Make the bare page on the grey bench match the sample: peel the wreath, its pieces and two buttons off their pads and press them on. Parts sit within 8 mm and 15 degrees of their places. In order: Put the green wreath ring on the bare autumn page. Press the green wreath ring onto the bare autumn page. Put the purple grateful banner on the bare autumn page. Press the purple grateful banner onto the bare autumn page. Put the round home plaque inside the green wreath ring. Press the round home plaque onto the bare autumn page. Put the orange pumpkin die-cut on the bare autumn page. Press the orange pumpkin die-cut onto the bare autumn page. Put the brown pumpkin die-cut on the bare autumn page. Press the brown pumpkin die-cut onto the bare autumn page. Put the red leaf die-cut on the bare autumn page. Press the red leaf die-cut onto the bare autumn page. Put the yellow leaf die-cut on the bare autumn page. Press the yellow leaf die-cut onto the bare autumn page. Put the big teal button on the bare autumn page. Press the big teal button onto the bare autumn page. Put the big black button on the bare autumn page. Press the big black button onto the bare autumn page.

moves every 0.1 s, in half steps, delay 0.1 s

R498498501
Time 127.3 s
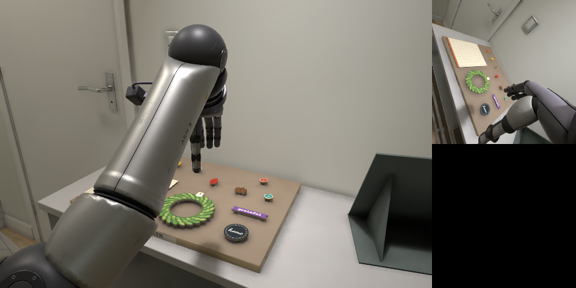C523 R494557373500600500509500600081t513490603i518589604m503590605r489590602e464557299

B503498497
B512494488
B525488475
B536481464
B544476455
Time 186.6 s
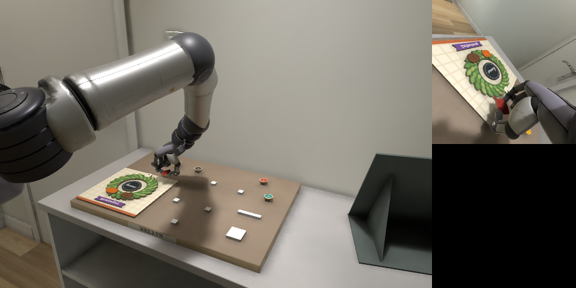C523 R462611455500600500410500544011t514522591i515554592m505538554r492535548e488520391

R369498495
R375500495
R387504495
R405510496
R425514496
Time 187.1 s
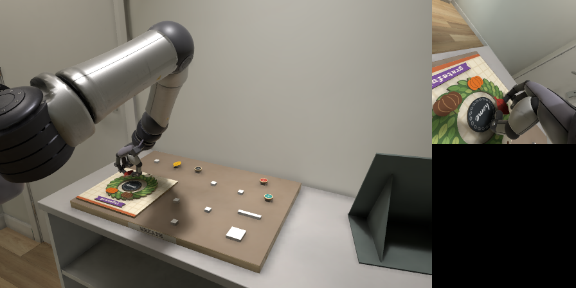C523 R435612455500600500410500544011t514522591i515554592m505538554r492535548e479516398

R449512497
R472506498
hold
hold
hold
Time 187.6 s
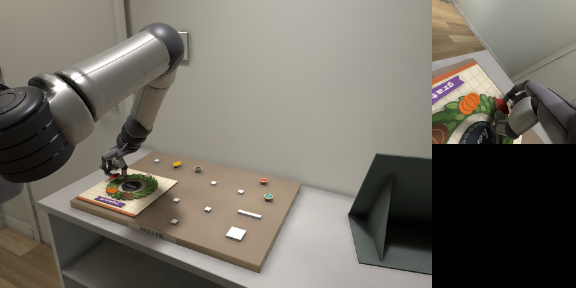C523 R427614455500600500410500544011t514522591i515554592m505538554r492535548e474517401

R498506501
R498512501
R497516499
R499514498i500496499
R499512498t500501500i500499500
Rt500499500i500501500
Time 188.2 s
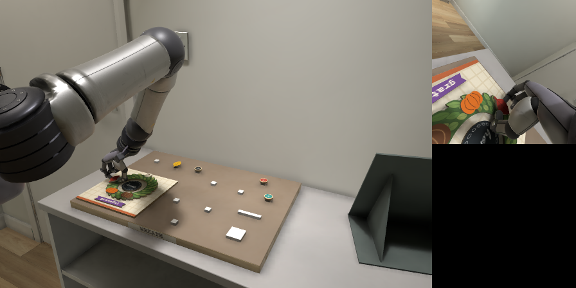C523 R427616455500600500410500544011t514522591i515554592m505538554r492535548e474519402

R498504501t500497500i500502500
Rt500496500i500503499
Rt500495501i500504499
Rt499495500i499505499m500499504r500499503
Ri499503500m500499506r500499505
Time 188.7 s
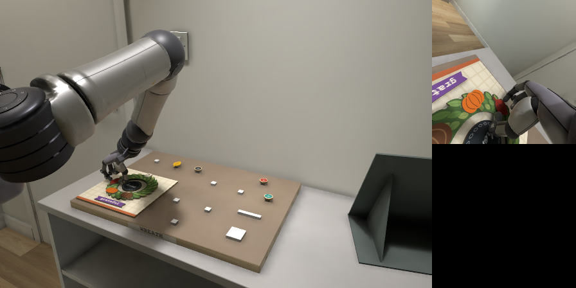C523 R427617455500600500410500544016t514519591i514558592m505538554r492535548e474520402

Rt500500499m500499506
Rm500500505r500500504
R499496498t500502500r500500503
R499488498t500501500
R501478497499502498500
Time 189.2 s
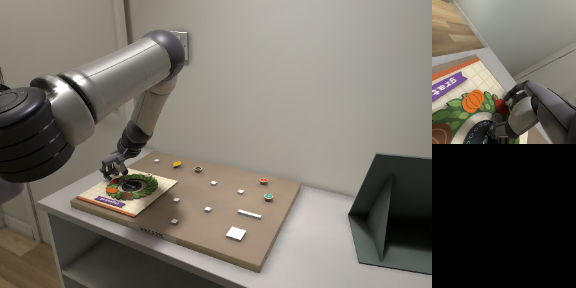C523 R427617455500600500410500544019t514517590i514561592m505537561r492534554e474520402

R515478489495500489500
R529484480492500482500
R528496483493500483500
R516506491
R505514496
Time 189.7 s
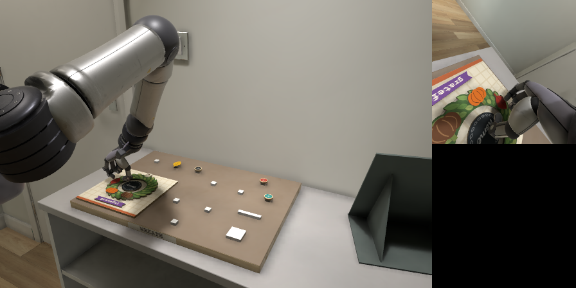C523 R431614452507600497411508544018t514518590i514561592m505537562r492534555e472513402

R499514498
hold
R497504499
hold
hold
R499486498
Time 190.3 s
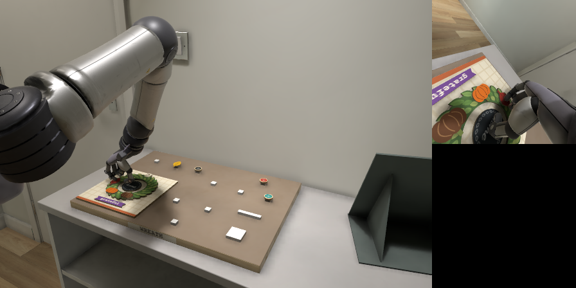C523 R432616452508600496411509544018t514518590i514560591m505537562r492534555e471514402

R503470501t500497500i500504501
R523460520504500499500
R544462541510500499500i500503500e509488489
R570476564514500498500e520512492
R588488579518498498500e529534497
